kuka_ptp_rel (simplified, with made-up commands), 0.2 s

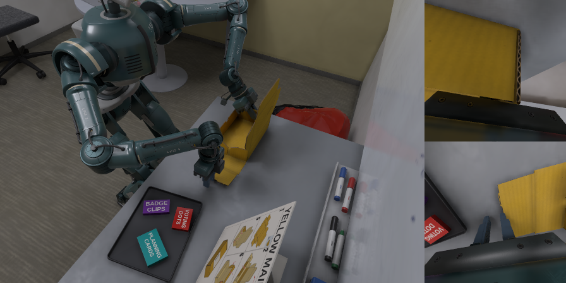R joints 69 39 -68 86 72 -97 44, 521 -225 774, 1 -1 -100, 3 100 -1, 22. L joints 100 33 -124 109 39 -58 99, 551 137 777, 68 0 -73, 2 100 1, 9. Torso joints 262. Base. Camera 773 -712 1531, -31 62 -72, 88 47 3

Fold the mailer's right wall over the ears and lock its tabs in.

R: PTP_REL {A1 1.00, A2 -0.47, A3 0.48, A4 0.26, A5 0.55, A6 -1.38, A7 0.63}
R: GRIP(23.5)
L: GRIP(0.4)
